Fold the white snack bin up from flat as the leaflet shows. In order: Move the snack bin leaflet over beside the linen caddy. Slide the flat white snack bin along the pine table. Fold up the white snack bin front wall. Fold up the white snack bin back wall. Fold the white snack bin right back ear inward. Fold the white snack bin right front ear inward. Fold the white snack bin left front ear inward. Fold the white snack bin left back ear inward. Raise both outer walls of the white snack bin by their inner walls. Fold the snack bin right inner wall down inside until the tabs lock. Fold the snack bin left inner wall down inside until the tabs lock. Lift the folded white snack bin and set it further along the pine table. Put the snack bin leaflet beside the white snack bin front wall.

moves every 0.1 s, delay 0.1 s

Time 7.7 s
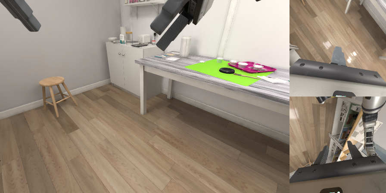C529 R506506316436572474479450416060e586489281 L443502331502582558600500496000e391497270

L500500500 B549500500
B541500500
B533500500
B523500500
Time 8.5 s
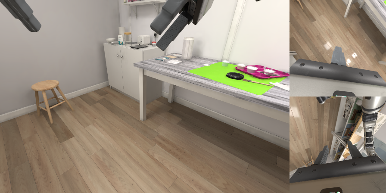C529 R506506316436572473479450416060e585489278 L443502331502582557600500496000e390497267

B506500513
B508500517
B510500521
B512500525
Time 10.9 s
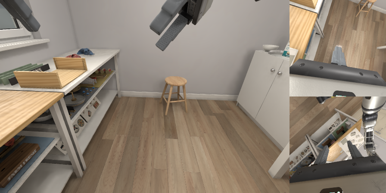C529 R506506316436572473479450416060e585489278 L443502331502582558600500497000e390497267

R499500500 B537503584
B538503585
B538503586
B538503586
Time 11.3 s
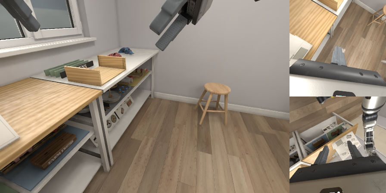C529 R505506316436572473479450416060e583489283 L443502331502582558600500497000e389497265

B538503586
B538503585
B537503585
B537503584
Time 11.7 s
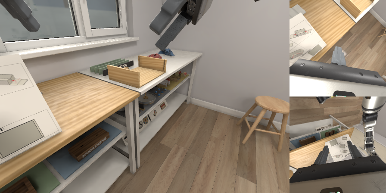C529 R505506316436572473479450416060e585489278 L443502331502582558600500497000e390497267

B537503583
B537503582
B536502581
B535502579
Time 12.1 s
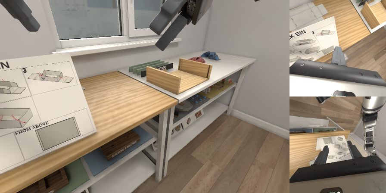C529 R505506316436572473479450416060e583489283 L443502331502582558600500497000e389497265

B534503577
B533503575
B532502573
B531502571
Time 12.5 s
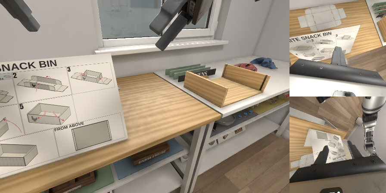C529 R505506316436572473479450416060e584489282 L443502331502582558600500497000e389497265

B530502568
B529501565
B528501562
B527501559
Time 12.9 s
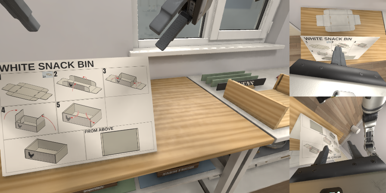C529 R505506316436572473479450416060e585489278 L443502331502582558600500497000e390497267

B525502556
B523501553
B521501549
R501500499 L501500500 B520501545
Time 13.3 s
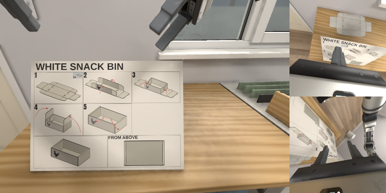C529 R505506316436572473479450416060e585489278 L443502331502582558600500497000e390497267

B518501541
B516500537
B515500533
B513500528
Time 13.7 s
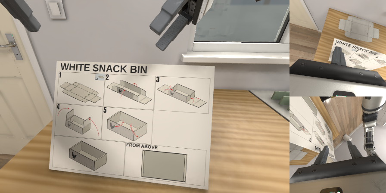C529 R506506316436572474479450416060e585489280 L443502331502582558600500497000e390497266

R500500501 B511501524
B509500520
B507500516
R501500500 L502500500 B505500512
